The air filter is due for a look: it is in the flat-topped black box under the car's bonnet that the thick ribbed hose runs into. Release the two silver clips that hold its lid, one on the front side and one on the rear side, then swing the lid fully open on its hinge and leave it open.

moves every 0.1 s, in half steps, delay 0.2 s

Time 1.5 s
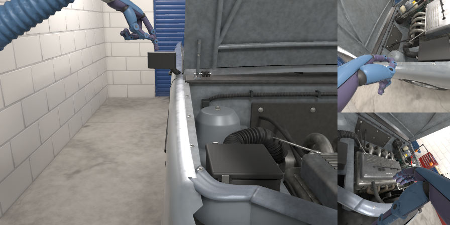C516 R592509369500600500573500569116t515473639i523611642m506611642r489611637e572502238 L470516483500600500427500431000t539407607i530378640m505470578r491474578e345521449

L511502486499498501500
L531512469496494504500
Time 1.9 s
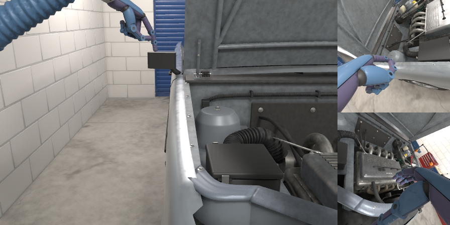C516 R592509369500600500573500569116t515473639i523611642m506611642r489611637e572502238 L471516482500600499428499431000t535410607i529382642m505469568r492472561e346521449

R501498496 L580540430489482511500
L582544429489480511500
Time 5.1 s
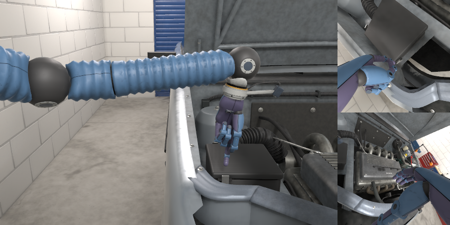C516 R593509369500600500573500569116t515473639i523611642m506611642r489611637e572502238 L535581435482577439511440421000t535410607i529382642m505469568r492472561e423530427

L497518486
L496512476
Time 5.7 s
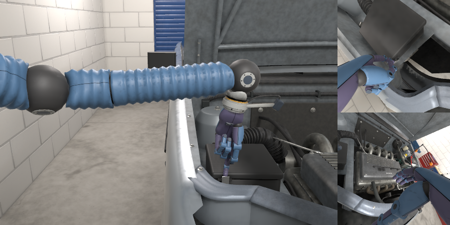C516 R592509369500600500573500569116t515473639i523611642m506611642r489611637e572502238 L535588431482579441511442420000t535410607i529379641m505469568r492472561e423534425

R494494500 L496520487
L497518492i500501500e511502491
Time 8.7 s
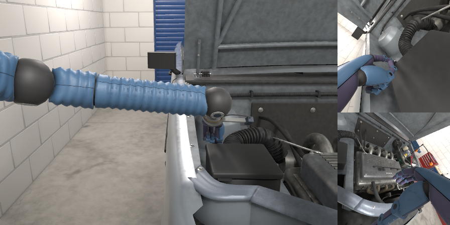C516 R592509369500600500573500569116t515473639i523611642m506611642r489611637e572502238 L534601489500599512497512401000t535410607i529380641m505469568r492472561e412531433

L499506535470500499500
L499492535463500497500i500504502
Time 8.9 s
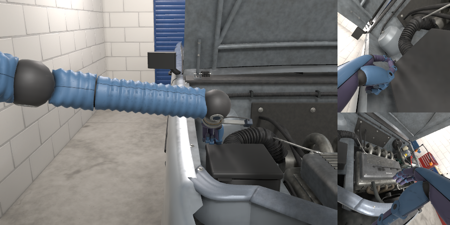C516 R592509369500600500573500569116t515473639i523611642m506611642r489611637e572502238 L534604491500599510497510401000t535410607i530380641m505469568r492472561e412531433

L496490533462502496500
L494488528462502496500i500504502
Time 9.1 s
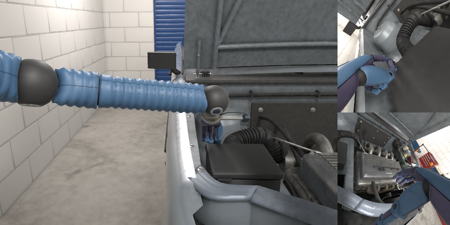C516 R593509369500600500573500569116t515473639i523611642m506611642r489611637e572502238 L534604495501600499497499400000t535410607i530379641m505469568r492472561e414531432

L494490520465502496500
L496494510477500497500
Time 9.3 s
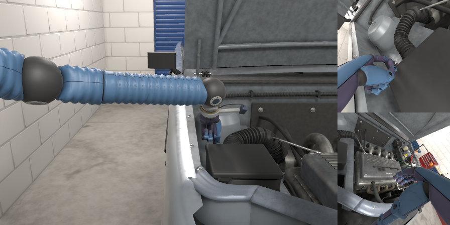C516 R593509369500600500573500569116t515473639i523611642m506611642r489611637e572502238 L534603497502599485497485401000t535410607i530382642m505469568r492472561e418529431

hold
hold
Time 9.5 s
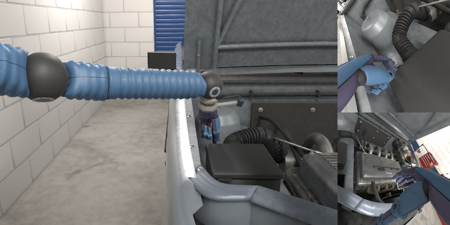C516 R592509369500600500573500569116t515473639i523611642m506611642r489611637e572502237 L534602499503596474496474404000t535410607i529382642m505469568r492472561e422527429

hold
L490486499492502500500
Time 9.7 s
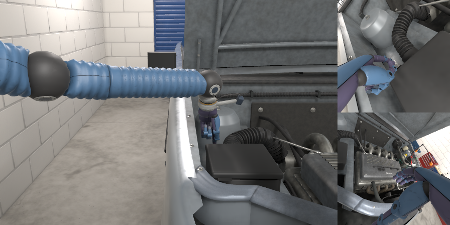C516 R592509369500600500573500569116t515473639i523611642m506611642r489611637e572502238 L534602499504596473496473404000t535410607i529383642m505469568r492472561e423526429

L486470497484502501500
L483468494482500501500
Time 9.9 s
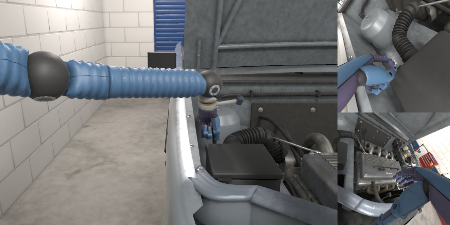C516 R592509369500600500573500569116t515473639i523611642m506611642r489611637e572502238 L534601499504596473496473404000t535410607i529382642m505469568r492472561e423526429

L483480486482500501500i500499499
L484498482483500500500
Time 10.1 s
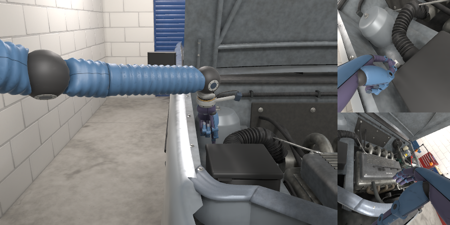C516 R593509369500600500573500569116t515473639i523611642m506611642r489611637e572502238 L533598498503594467496467406000t535410607i530383643m505469568r492472561e423525429

L489508477483500500500
L493508470483502500500i500499500
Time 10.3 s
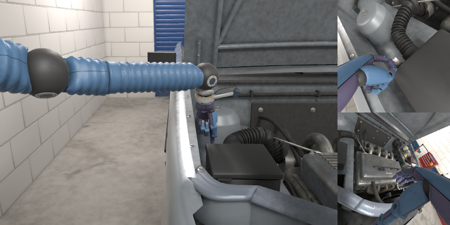C516 R593509369500600500573500569116t515473639i523611642m506611642r489611637e572502238 L531597497503592461496461408000t535410607i530383642m505469568r492472561e422525430

L494498466483502500500
L493482473489500497500e496498501
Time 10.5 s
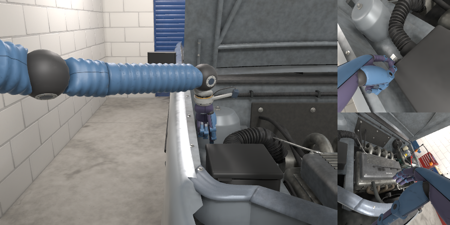C516 R592509369500600500573500569116t515473639i523611642m506611642r489611637e572502237 L531599494503589455496455411000t535410607i530382642m505469568r492472561e423525429

L490466482496500493500i500506503e476498516
L489440489497500480500i499509504
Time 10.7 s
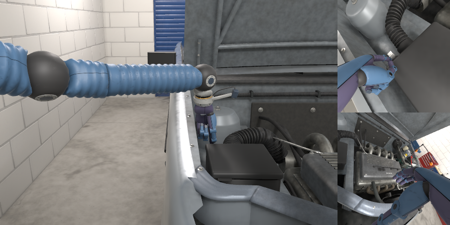C516 R593509369500600500573500569116t515473639i523611642m506611642r489611637e572502238 L530598491503587451495451413000t535410607i531371637m505469568r492472561e422526429

R496494499 L487418493498502467500i498513506
L491410494498502462500i498515507
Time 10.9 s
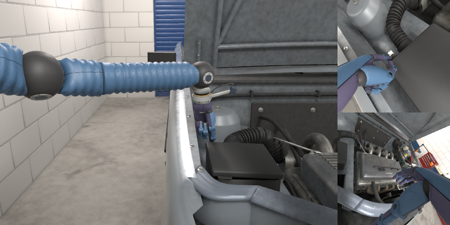C516 R593509370500600500573500569116t515473639i523611642m506611642r489611637e572502238 L530595490506587450494451413000t535410607i531368635m505469568r492472561e418526432

L503408494497500460500i498517508
L517412494497500460500i498519508
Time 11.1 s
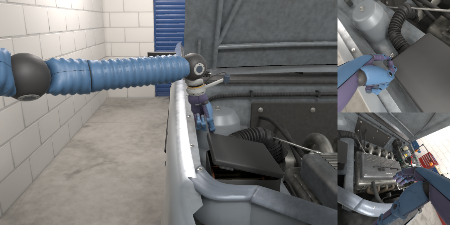C516 R592509369500600500573500569116t515473639i523611642m506611642r489611637e572502237 L529586490516585450487452413000t535410607i531367635m505469568r492472561e408528436

R500498497 L524422501497500460500i498522509e475506506
L507450530498500459500i500523509
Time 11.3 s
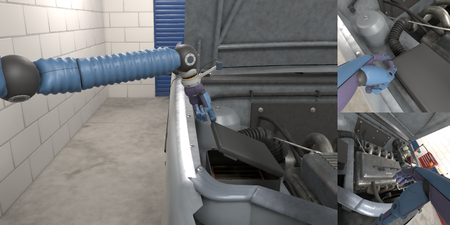C516 R592509369500600500573500569116t515473639i523611642m506611642r489611637e572502237 L531577490528582449481453414000t535410607i530367635m505469568r492472561e401529439

L480482554498502459500i500523508
R496496499 L451524544498502459500i500520506
